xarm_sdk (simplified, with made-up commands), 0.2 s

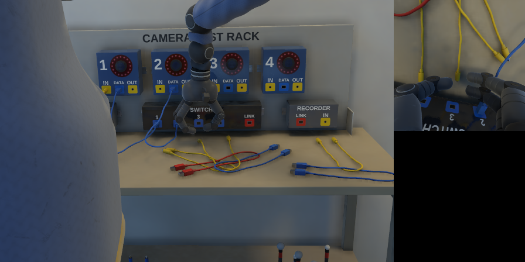R 911 -370 847, 12 4 -99, -11 99 3, 26, tips 0 -25 158, 15 23 160, -15 24 160. Camera -501 -284 1294, 95 -5 -30, -6 -100 -3
arm.set_servo_cartesian([910.5, -369.8, 847.3, 178.4, 7.2, -173.6])
arm.set_gripper_position(143)
arm.move_thumb(0.0, -24.7, 158.5)
arm.move_index(15.2, 23.2, 160.1)
arm.move_middle(-15.2, 23.8, 160.1)

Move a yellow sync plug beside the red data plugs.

arm.set_servo_cartesian([897.1, -368.8, 854.3, 178.4, 6.8, -170.2])
arm.set_gripper_position(171)
arm.move_thumb(0.0, -27.7, 158.5)
arm.move_index(15.2, 26.2, 160.1)
arm.move_middle(-15.2, 25.8, 160.1)
